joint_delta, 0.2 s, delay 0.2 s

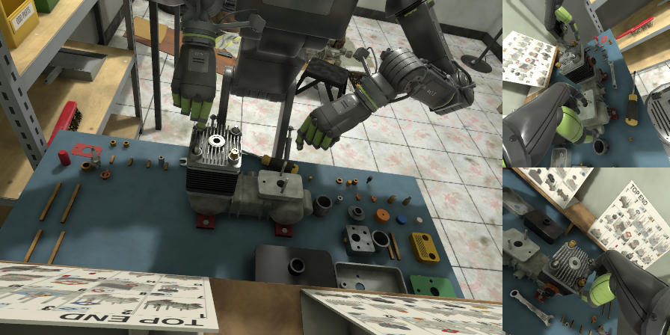R joints 78 61 -86 139 45 -81 77, 394 -183 225, 1 -1 -100, 100 7 1, 13, tips 15 27 124, 15 65 125, 7 44 66, -10 41 59, -22 39 54. L joints 40 40 -46 124 67 -77 -8, 371 73 182, -1 0 -100, -31 95 0, 39, tips 15 -10 124, 15 -84 125, 7 -43 74, -10 -40 66, -21 -39 60. Torso joints 456. Base. Camera 891 -155 662, -66 13 -74, -1 98 18

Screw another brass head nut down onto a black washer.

R525498521503542483490498t501501500i500501500m499500506r500500505l501500504 Lt500501501i500500500m500500499r500500499l500500500 B500500500
